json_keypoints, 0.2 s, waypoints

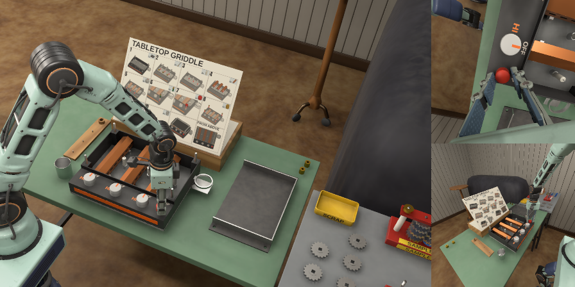R 341 -271 100, 0 0 -100, 89 46 0, 36. Base. Camera -466 -659 1241, 69 20 -70, 35 -93 8
{"arm": {"points": [341.6, -271.1, 219.6, 316.8, -283.6, 99.6, 366.1, -257.8, 99.6]}, "base": [0.0, 0.0, 0.000]}

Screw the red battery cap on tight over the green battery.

{"arm": {"points": [341.4, -270.5, 219.6, 323.7, -282.8, 99.4, 360.7, -257.7, 99.7]}}
